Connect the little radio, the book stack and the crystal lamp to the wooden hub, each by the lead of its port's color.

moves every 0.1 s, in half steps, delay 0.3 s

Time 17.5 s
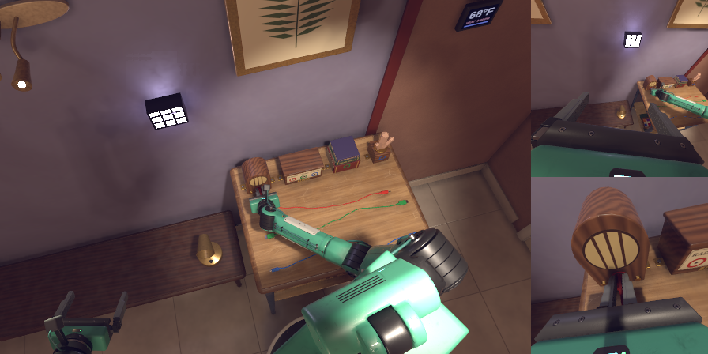C563 R480880427481557580597500523011e563817335 L396734298498552585600509497110e409754174

hold
hold
R504496495
hold
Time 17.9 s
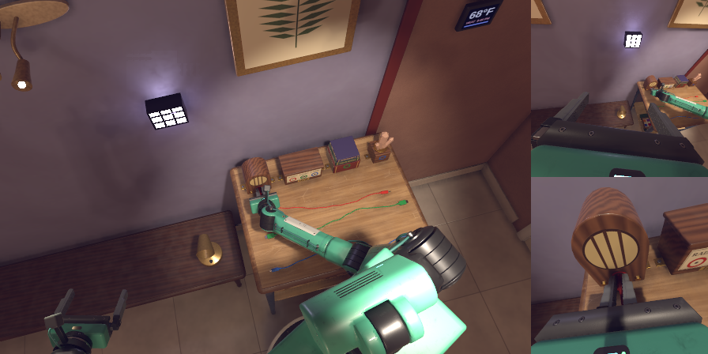C563 R480880427481557580597500523011e564818334 L395734299498553585600509497110e409755175

hold
R503498499500500500500
hold
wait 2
R502498501
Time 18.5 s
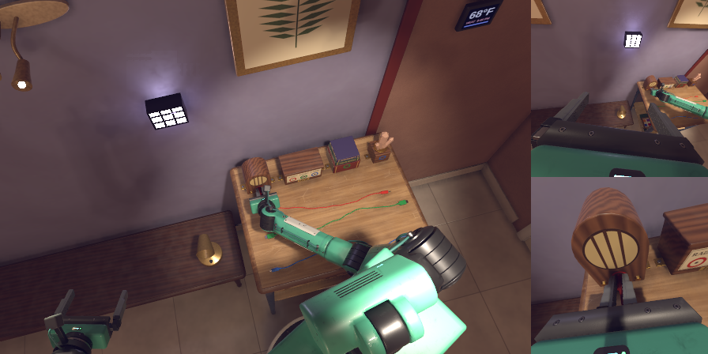C563 R480880427481556580597500523011e564818334 L395734299498552585600509497110e409755175

hold
hold
hold
R503498499500500500512
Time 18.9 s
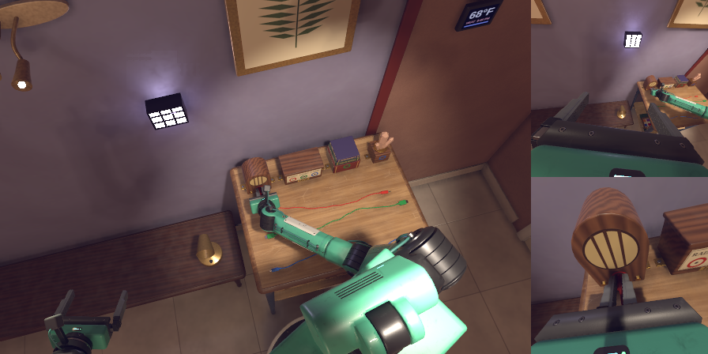C563 R480880427481556580597500523011e564818334 L395734299498552585600509497110e409755174

hold
hold
hold
R503494497
R508480482
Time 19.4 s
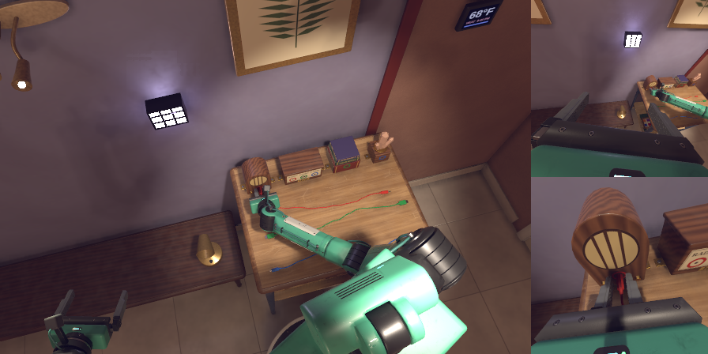C563 R480880427481556580597500523023e564818334 L395734299498552585600509497110e409755174

R517462466499504502500
R538450455499516502500
R559448461500528500500
R583464476500536500500
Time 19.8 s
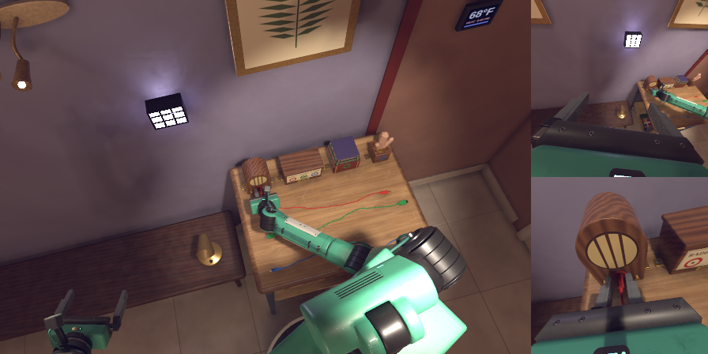C563 R480877425481556580597500523023e565818333 L395734299498553585600509497110e409755174

R598482496500538500521
R605496510500538500500
R605502514500538500500
R606504513500538500500
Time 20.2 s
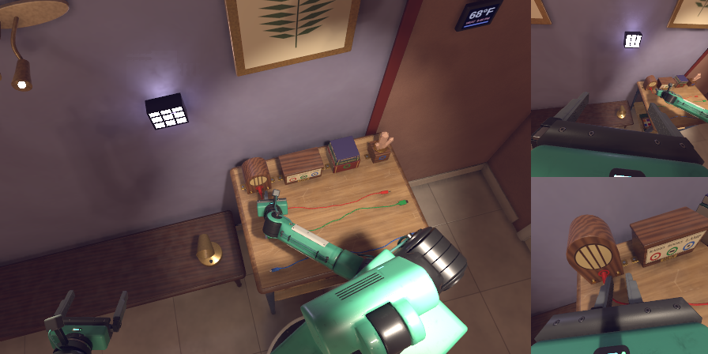C563 R494868418497557582600500503023e571821323 L395734299498552585600509497110e409755174

R607502511499538502500e507502484
R607502511499538502500
R605504510500538500500
R603502511500538500500
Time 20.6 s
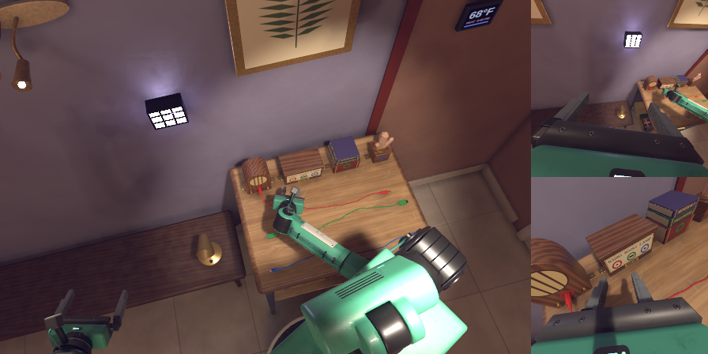C563 R512869421517557580598500479044e575822319 L395734299498553585600509497110e409755175

R605504510500538500500
R605504510500538500500
R604504507500538500500
R602502506499538502500
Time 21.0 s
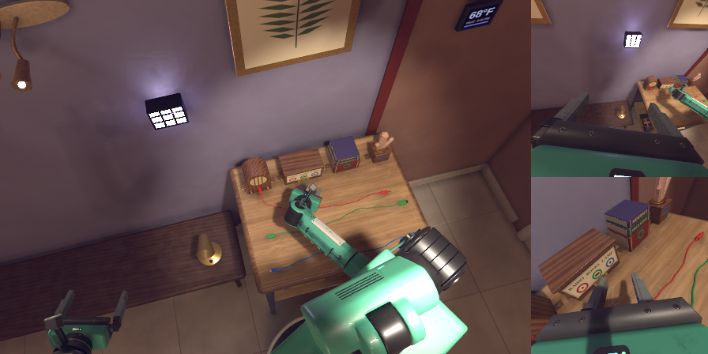C563 R534870423537557573589501454044e577822317 L395734299498552585600509497110e409755174

R603502509499538502500
R602504508500538500500
R602504508498538499500
R602504506497538501500
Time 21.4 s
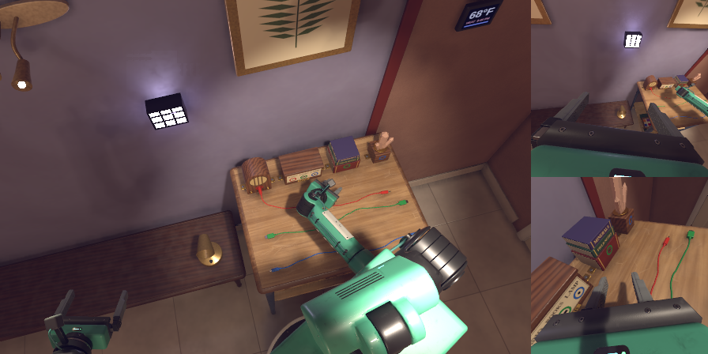C563 R558871425557558558571501429044e579822318 L395734299498552585600509497110e409755175

R602502506499538502500
R601504506499538502500
R599504505500538500500
R598512507500538500500
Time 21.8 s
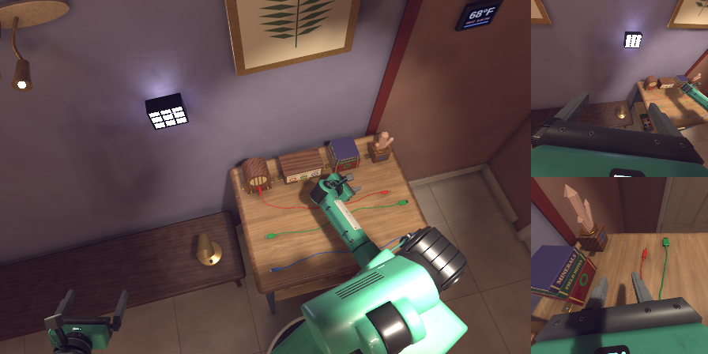C563 R579872427571558540549501413044e580822323 L395734299498552585600509497110e409755174

R590524505499536502500
R568528504499528502500
R544528500500518500500
R522520499500508500500
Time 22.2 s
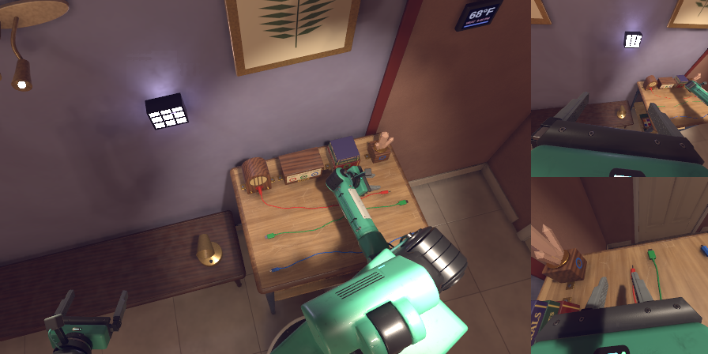C563 R599874428579559519523501403044e582820330 L395734299498552585600509497110e409755174

R510512498
R503506499
R502502501
R502500501
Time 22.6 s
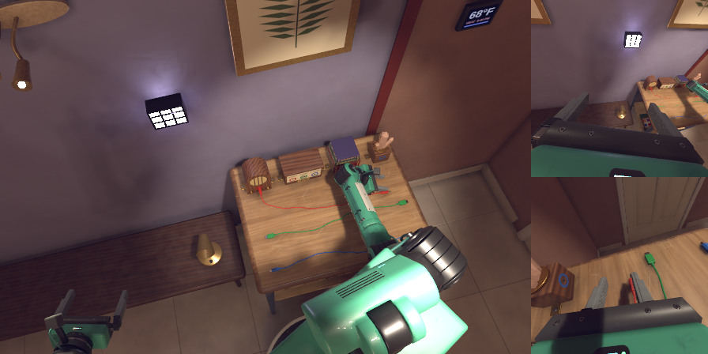C563 R607879428580559510512500401044e583819337 L396734299498553585600509497110e409755174

hold
hold
R503502497500500500483
R507516485
R512530473
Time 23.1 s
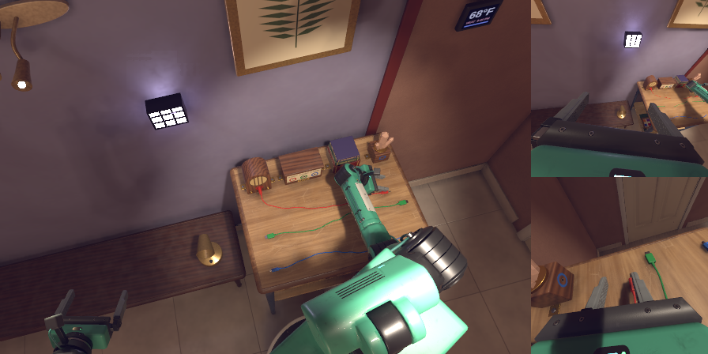C563 R607880428580559510512500401044e583819337 L395734299498553585600509497110e409755174

R510536472
R509534480
R504524491
R503514497
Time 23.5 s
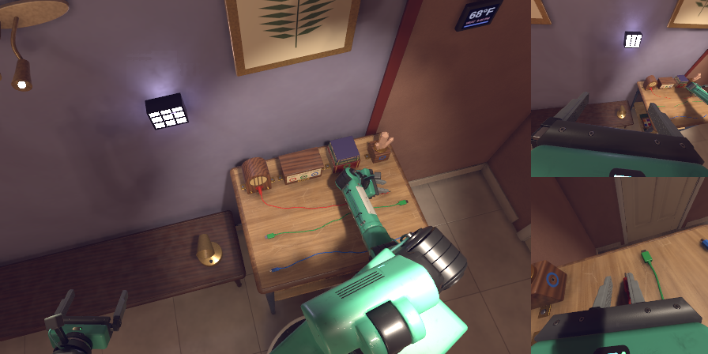C563 R608883426580559510512500401027e584819335 L395734299498553585600509497110e409755174

hold
hold
R503500499500500500473
hold
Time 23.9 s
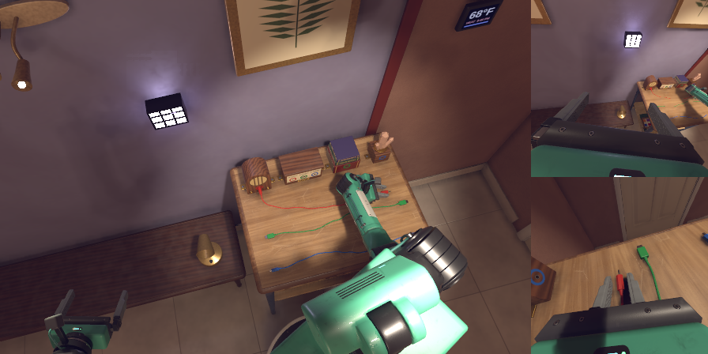C563 R609889423580559510512500401027e584819335 L395734299498553585600509497110e409755174

hold
hold
hold
hold
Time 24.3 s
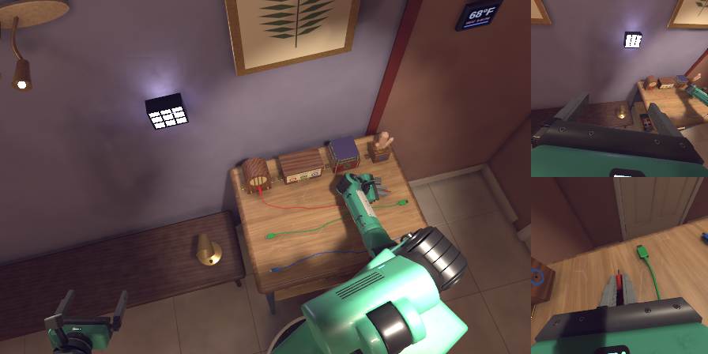C563 R609889423580559510512500401011e584819335 L395734299498552585600509497110e409755174

hold
hold
R502500501
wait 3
R503478499499496502500
R500456500499492502500e504508471
R488440501500480500500e512510455
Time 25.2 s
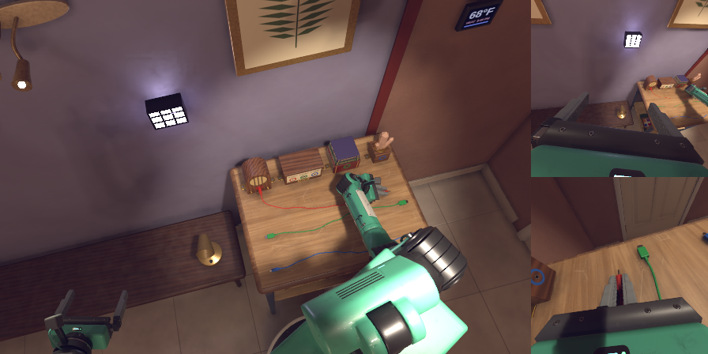C563 R609889423580559510512500401011e584819335 L395734299498552585600509497110e409755174

R473434501501466498500e521510444
R452444500501460498500
R435462499501460498500
R421480500501460498500
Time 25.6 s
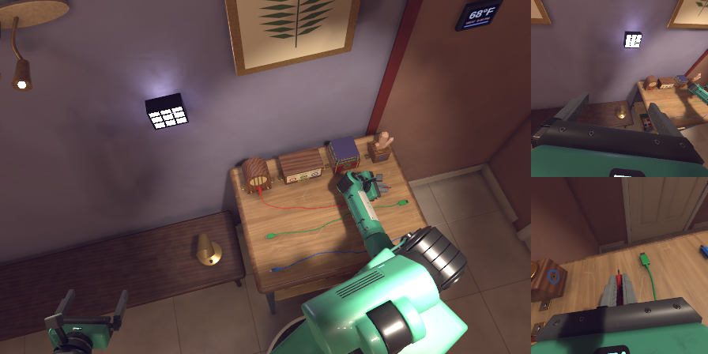C563 R607879424579559518522500403011e585821329 L396734299498553585600509497110e409755174

R417492500500458500500
R416500497500458500500
R418502496500460500500
R417500495500460500500
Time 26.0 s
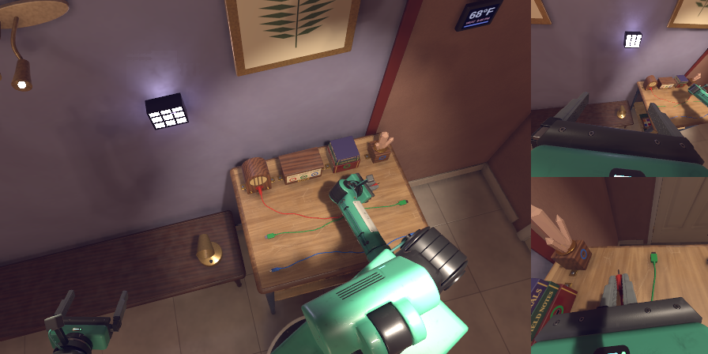C563 R596872424572559537546500411011e589822319 L395734299498552585600509497110e409755174

R416500497500460500500
R416500497500460500500
R416500497501460503500
R415500495501458503500
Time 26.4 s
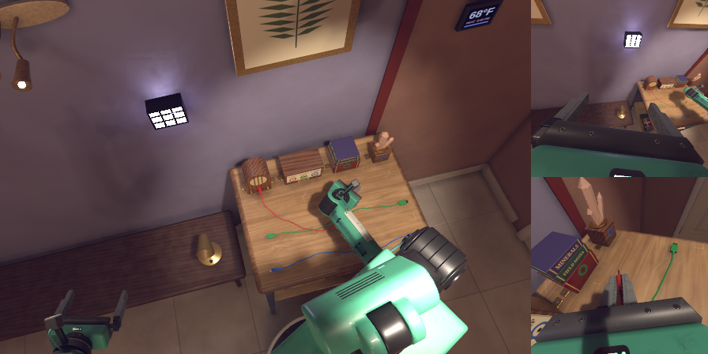C563 R575872423556559558572499431011e591822314 L395734299498552585600509497110e409755175

R416500493500458500500e509500495
R416498493500460500500
R415498495500460500500
R415500495500460500500
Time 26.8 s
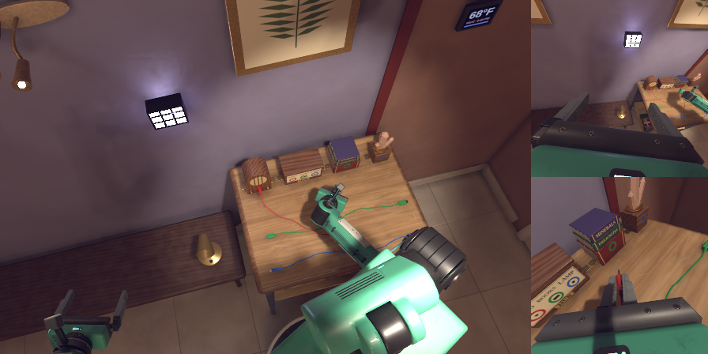C563 R557872422537559572589500455011e594822312 L395734299498552585600509497110e409755175

R415500495500460500500
R414502496499460502500
R416506502499460502500
R426516519500460500500
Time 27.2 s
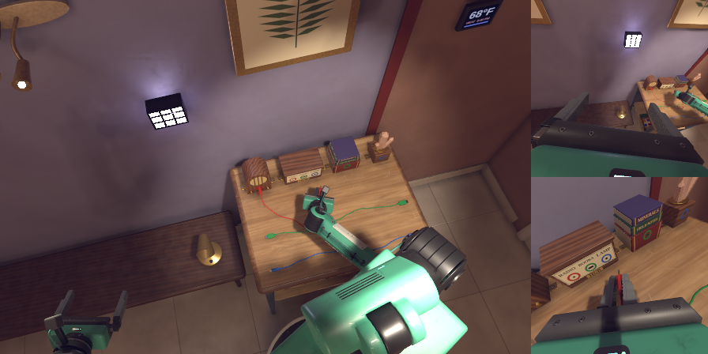C563 R539872421515559580598499482011e595822313 L395734299498552585600509497110e409755174

R437524533502460501500
R459526538499470502500
R477524536499480502500
R491516525
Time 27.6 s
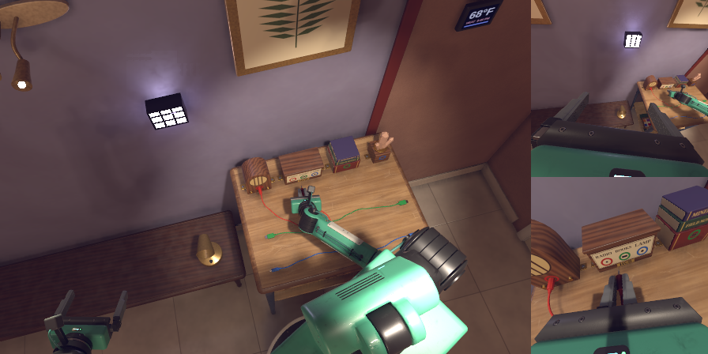C563 R521875423492559581599499510011e596821320 L395734299498552585600509497110e409755175

R499510513500496500500
R500502504
hold
hold
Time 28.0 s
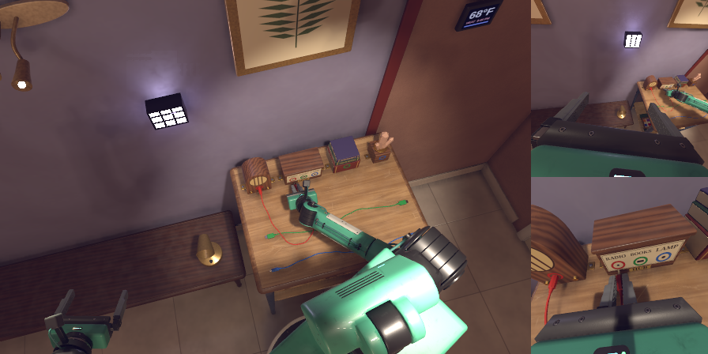C563 R516880429481559579597500523011e596820329 L395734299498553585600509497110e409755175

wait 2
R503500503
R501500507
R502500510e486500502
R502500510500502500500e486500502
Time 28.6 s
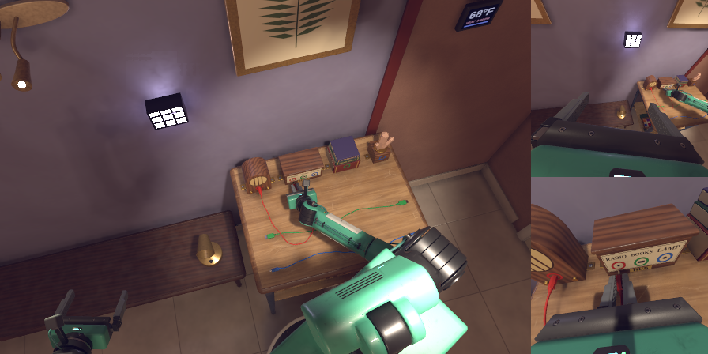C563 R516880430481559579597500523011e595820330 L395734299498552585600509497110e409755174

R500500509
R500498511
R500498511
R501498512
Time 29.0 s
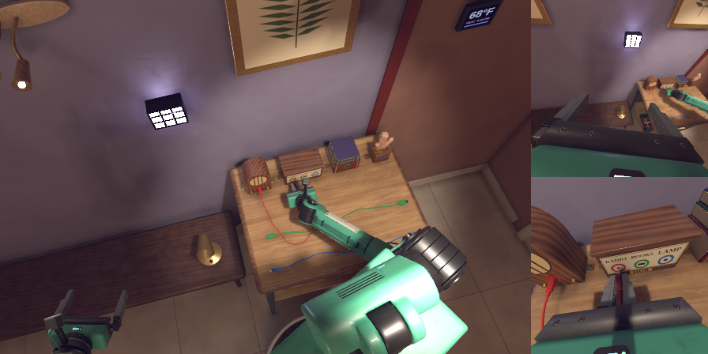C563 R516880431481559579597500523011e594820330 L395734299498552585600509497110e409755174

R501498513
R501498513
R500498515
R501498518
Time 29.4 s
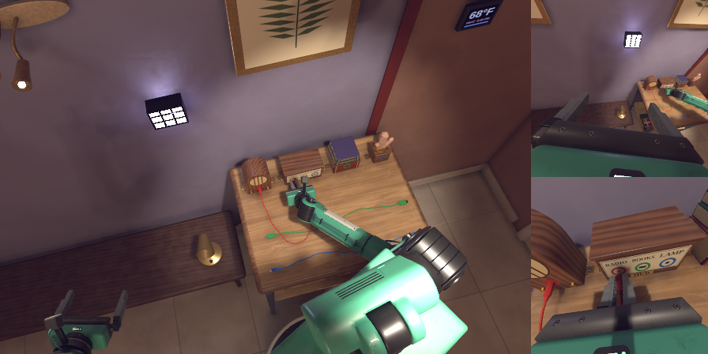C563 R515880433482559579597500522011e593819332 L395734299498552585600509497110e409755174

R500496520
R499496522
R497498525
R498498530
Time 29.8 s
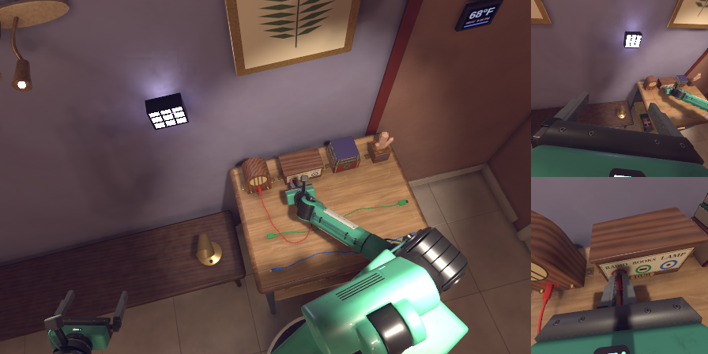C563 R515880434482559578597500523011e592819334 L395734299498552585600509497110e409755174

R498498528
R502500501500500500500
R503498503502500501500
hold
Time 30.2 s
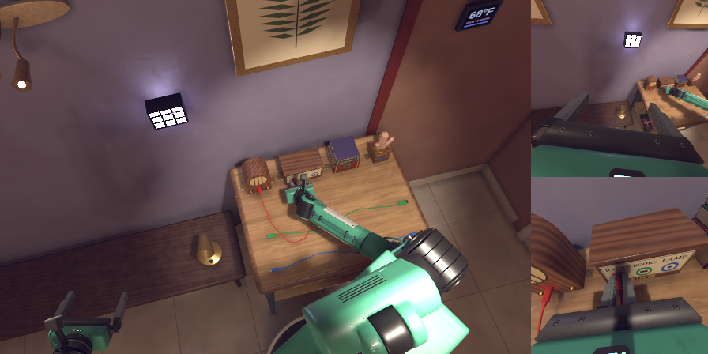C563 R515880436482560578597500522011e591819335 L396734298498552585600509497110e409754174

hold
hold
hold
R504496502504500502500
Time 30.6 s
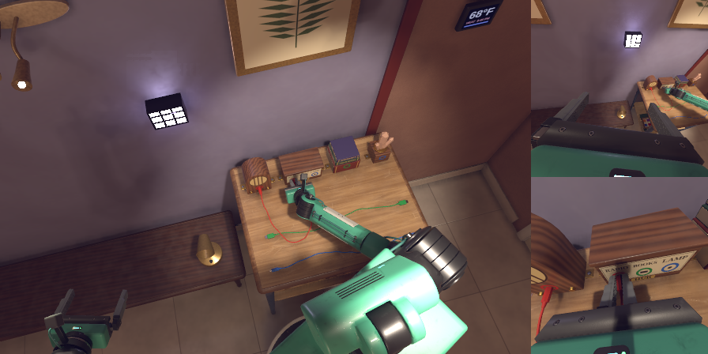C563 R515880436482560578597500523011e592819335 L395734299498553585600509497110e409755175

R503496499
R503496497
R504496495
hold
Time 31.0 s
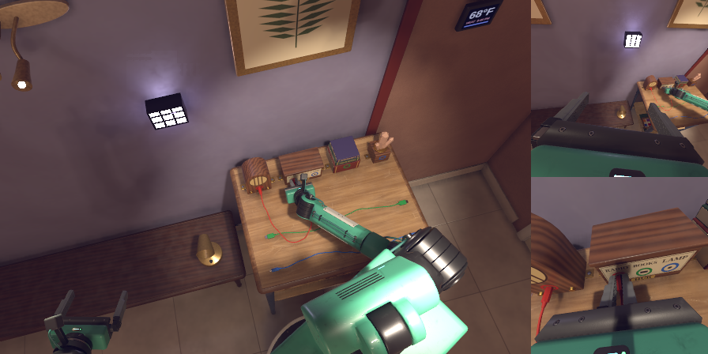C563 R515880436482560578597500523011e592819335 L395734299498552585600509497110e409755175

hold
hold
R503498499500500500500
hold
hold
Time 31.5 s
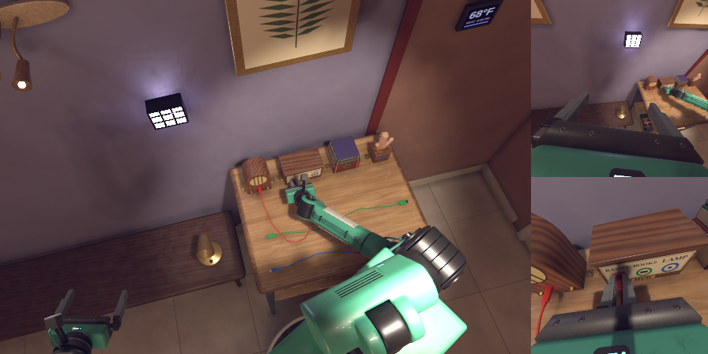C563 R515880436481559579597500523011e592819334 L395734299498553585600509497110e409755174

hold
hold
hold
hold
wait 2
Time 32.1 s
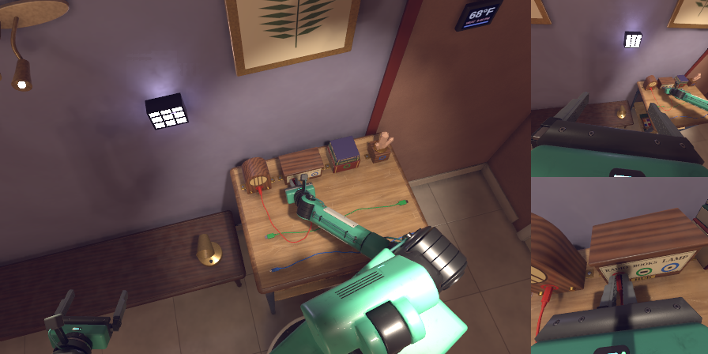C563 R515880436481559579597500523011e592819335 L395734299498552585600509497110e409755174

hold
hold
hold
R503498499500500500512
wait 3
R503498499
R507484485
R512466468500502500500
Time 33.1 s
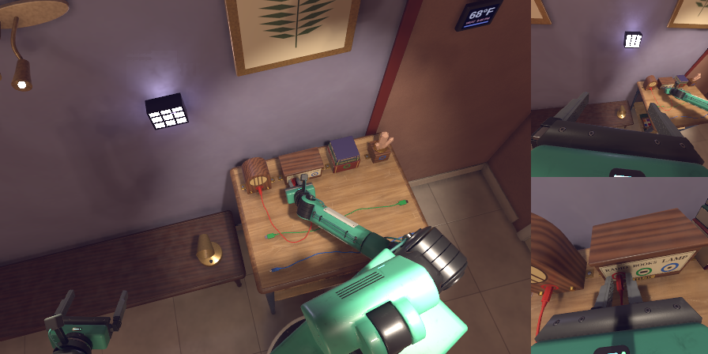C563 R515880436481559579597500523023e592819335 L395734299498552585600509497110e409755174

R529452456500514500500
R547448453500528500500
R568460460500536500500
R586478470500538500521e505508441
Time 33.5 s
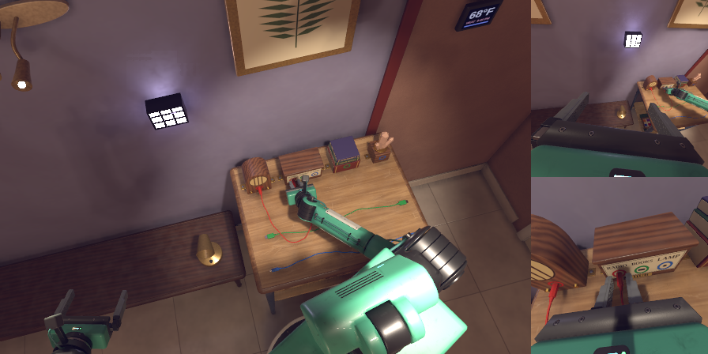C563 R516876431483559579598500522023e595819332 L395734299498553585600509497110e409755174

R596494482500538500500
R600502488500540500500
R599502490502540501500
R600504488500538500500
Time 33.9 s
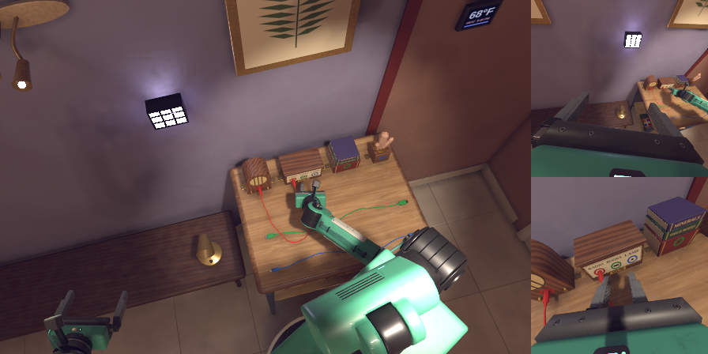C563 R531869424503559580600500497043e598821321 L395734299498552585600509497110e409755174

R600504488500538500500
R598504487500540500500
R596504486500540500500
R598504487500538500500
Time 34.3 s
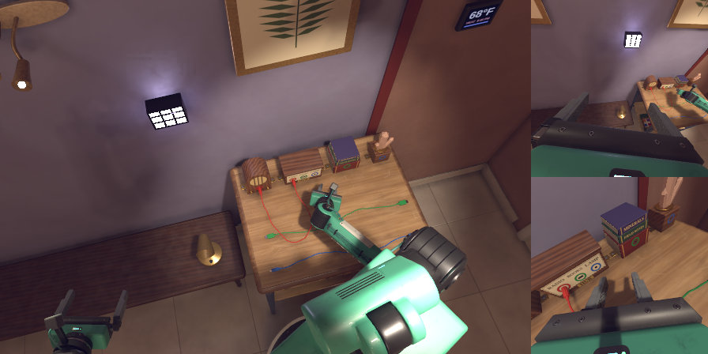C563 R551870422524559577595500470044e600821313 L395734299498552585600509497110e409755174

R598504487500538500500
R597504484500538500500
R597504484500540500500
R597504484500538500500
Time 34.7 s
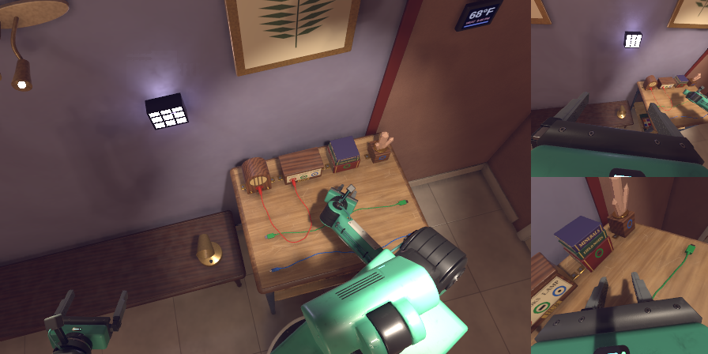C563 R571871419544559567583501445044e600821308 L395734299498552585600509497110e409755175

R596504486500538500500e489502500
R595504483498538499500e489502504
R593504483499538502500
R593504483499538502500
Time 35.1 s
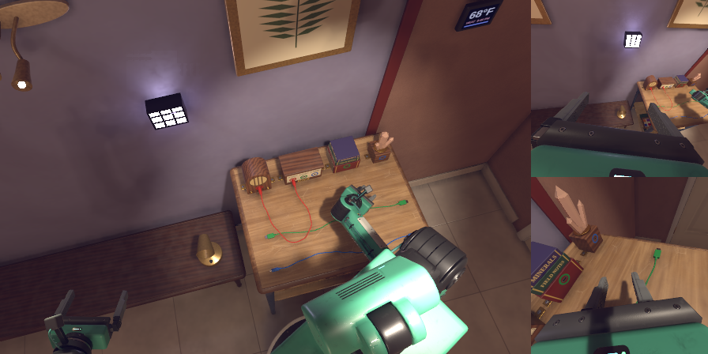C563 R591872416561559552565501424044e600821307 L395734299498552585600509497110e409755174

R592512486500540500500
R586522488500538500500
R568528491500530500500
R546528494500522500500
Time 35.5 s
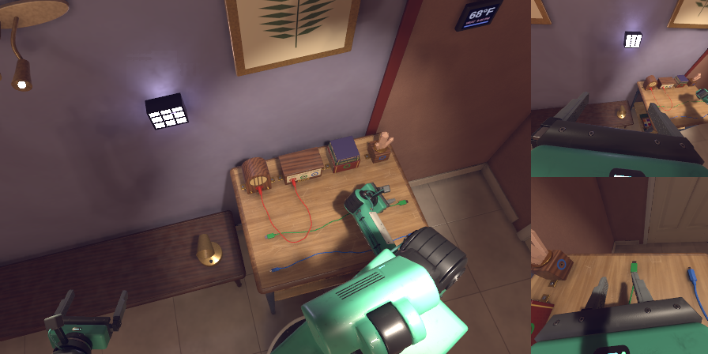C563 R610873412573560533541500409044e599821308 L395734299498552585600509497110e409755174

R525522498
R513514499
hold
R503502499
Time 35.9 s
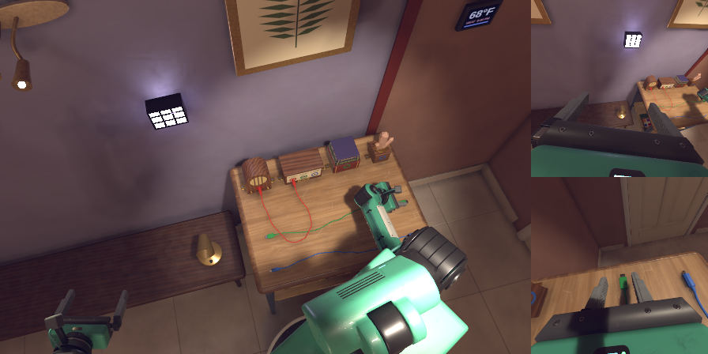C563 R623878411578559518522500403044e598821313 L396734299498553585600509497110e409755174

hold
hold
hold
R509518500500500500489
R515536500
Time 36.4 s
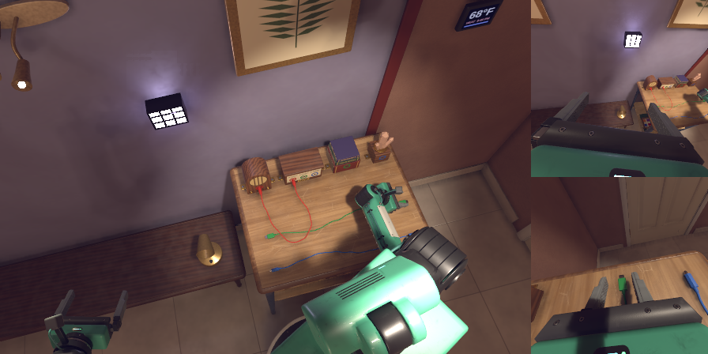C563 R623880411578559518522500403044e598821314 L396734299498552585600509497110e409755175

R517540501
R511532500
R506522501
R503512499
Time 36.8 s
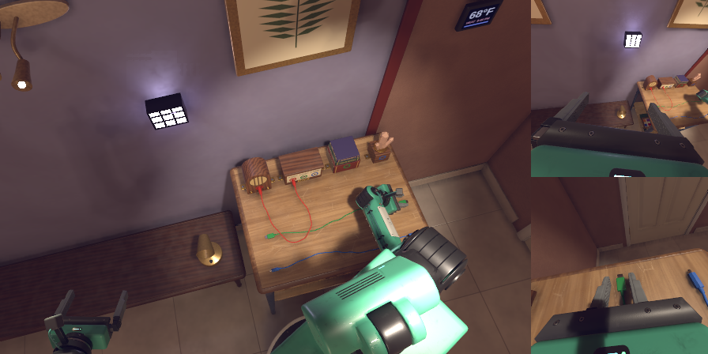C563 R625885411579559518523500403033e599821315 L395734299498552585600509497110e409755174

hold
hold
R503500499499500502467
hold
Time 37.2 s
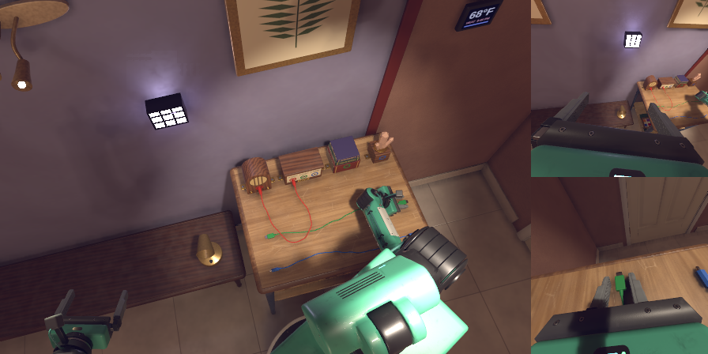C563 R626889411579559518523500403033e598821317 L395734299498553585600509497110e409755175

hold
hold
hold
hold
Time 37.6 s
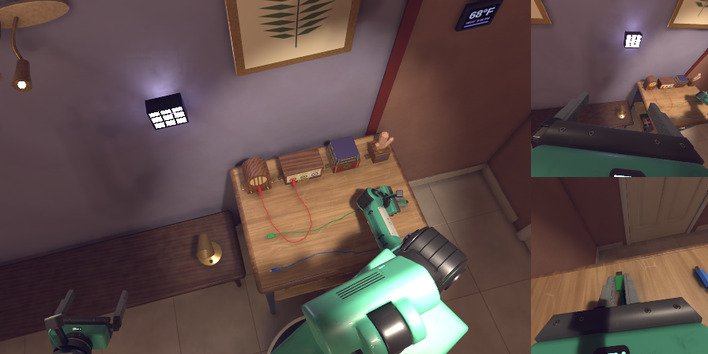C563 R626889411578560518523500403017e599821317 L395734299498552585600509497110e409755175

R500482500500496500500
R500464500500492500500
R497452503500480500500
R491450509501470498500
R481452513501464498500
R470458517500462500500
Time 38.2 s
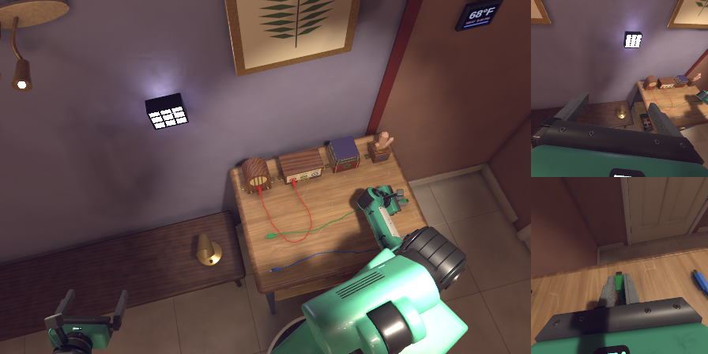C563 R626885411578560520525500403016e600821315 L395734299498553585600509497110e409755174

R462468520500462500500
R456478524500462500500
R451488526500462500500e524492491
R449494525502462501500e522492495
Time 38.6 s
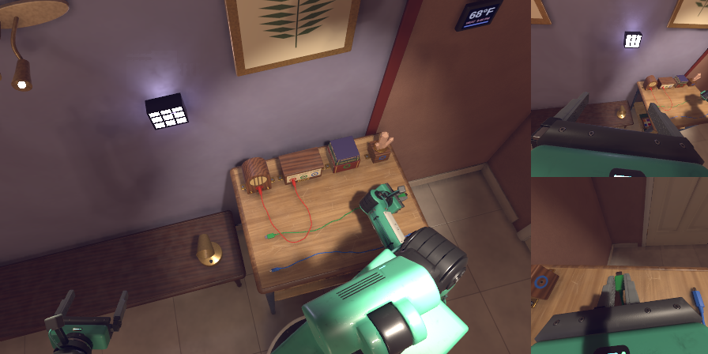C563 R622875413571560538547500412016e608819307 L396734299498552585600509497110e409755175

R447498525502462501500e525492498
R448498523500462500500e529490504
R448498523500462500500e529490509
R448500523500462500500
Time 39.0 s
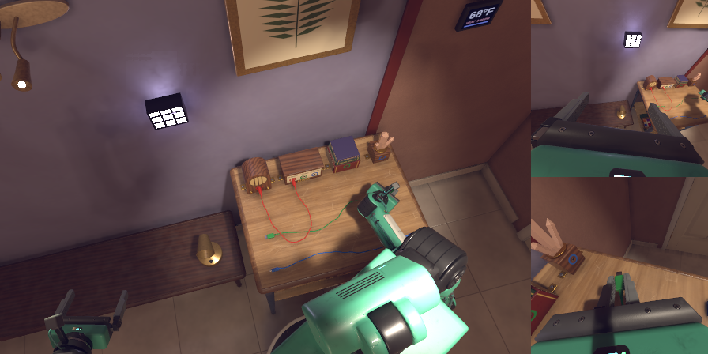C563 R612872419558559555569500428016e613818305 L395734299498553585600509497110e409755174

R448500523500462500500
R446500522499462502500
R446498522501462503500
R448498523502462501500
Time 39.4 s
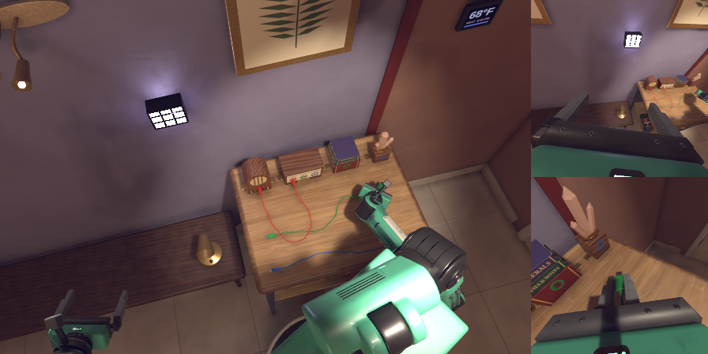C563 R601872424541559569586499449016e619816307 L396734299498552585600509497110e409755174

R447502525500462500500
R450504528500462500500
R455508532500462500500
R459514532500462500500
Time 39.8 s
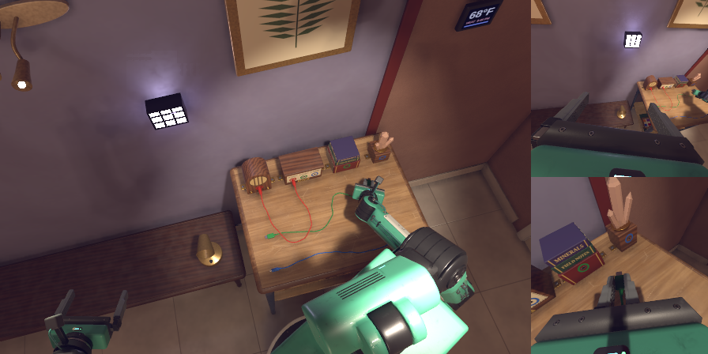C563 R589872429521559578597500474016e626813312 L396734299498552585600509497110e409755174

R465518535499462502500e522478558
R470518537499464502500
R481518533500472500500
R488516527500482500500
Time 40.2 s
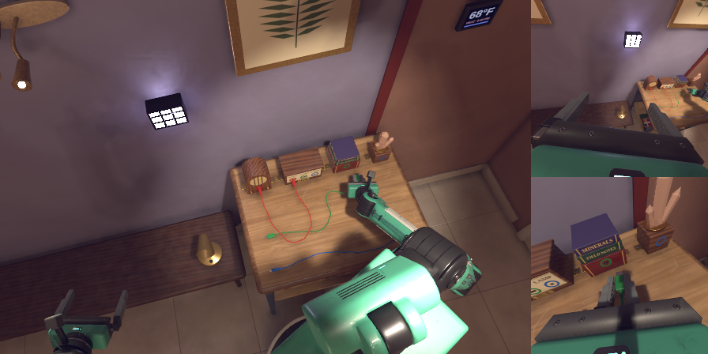C563 R580874434502559581600499498016e632809322 L395734299498552585600509497110e409755174

R494512517
R499504513
R500502504
hold
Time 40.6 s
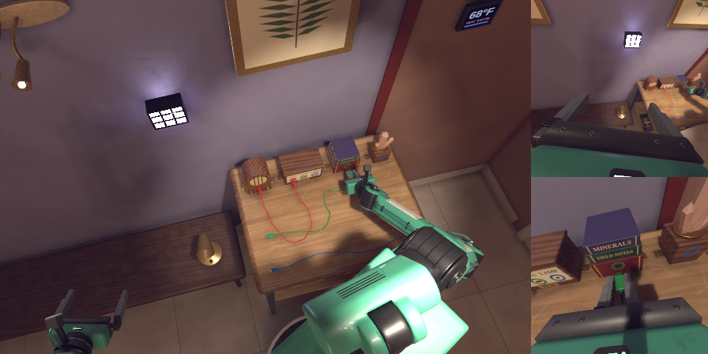C563 R574879442483560578598500522016e634805333 L396734299498553585600509497110e409755175

hold
hold
hold
R502500501
